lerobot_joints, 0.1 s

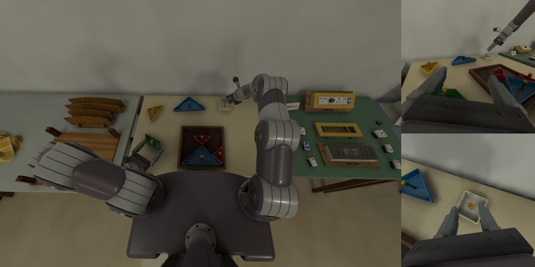R joints 4 63 14 67 70 21 81, 663 -160 99, 49 30 -82, 52 -86 -1, 46. L joints 71 57 54 95 -98 -82 149, 315 254 126, 87 -48 -7, -49 -87 -10, 94. Torso joints 779. Base. Camera 8 2 837, 48 1 -88, 2 -100 0
{"right_j1.pos": 4.5, "right_j2.pos": 62.6, "right_j3.pos": 13.9, "right_j4.pos": 66.5, "right_j5.pos": 69.9, "right_j6.pos": 21.0, "right_j7.pos": 81.1, "right_grip.pos": 49, "left_j1.pos": 71.3, "left_j2.pos": 56.6, "left_j3.pos": 54.2, "left_j4.pos": 95.0, "left_j5.pos": -97.5, "left_j6.pos": -81.9, "left_j7.pos": 148.8, "left_grip.pos": 100, "t1.pos": 779.5, "forward.pos": 0.0, "left.pos": 0.0, "turn_left.pos": 0.0}

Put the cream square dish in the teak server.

{"right_j1.pos": 4.6, "right_j2.pos": 64.8, "right_j3.pos": 13.0, "right_j4.pos": 64.7, "right_j5.pos": 69.4, "right_j6.pos": 20.8, "right_j7.pos": 82.2, "right_grip.pos": 49, "left_j1.pos": 71.3, "left_j2.pos": 56.7, "left_j3.pos": 54.2, "left_j4.pos": 94.9, "left_j5.pos": -97.7, "left_j6.pos": -81.9, "left_j7.pos": 148.8, "left_grip.pos": 100, "t1.pos": 779.6, "forward.pos": 0.1, "left.pos": 0.1, "turn_left.pos": 0.0}
